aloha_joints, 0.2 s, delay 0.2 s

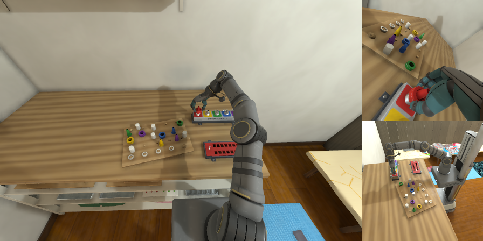R joints 23 61 47 40 -3 85 -83, 595 42 79, 0 0 -100, 7 100 0, 26, tips 13 18 104, 21 56 105, 5 57 105. Torso joints 450. Base. Camera 21 156 584, 70 -2 -72, -3 -100 0
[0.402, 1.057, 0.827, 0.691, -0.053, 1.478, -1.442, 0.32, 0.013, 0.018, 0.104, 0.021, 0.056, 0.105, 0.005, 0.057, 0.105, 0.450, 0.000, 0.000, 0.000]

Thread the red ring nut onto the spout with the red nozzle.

[0.418, 1.041, 0.831, 0.729, -0.048, 1.461, -1.442, 0.14, 0.016, 0.043, 0.096, 0.018, 0.043, 0.101, 0.005, 0.048, 0.101, 0.450, 0.000, 0.000, 0.000]
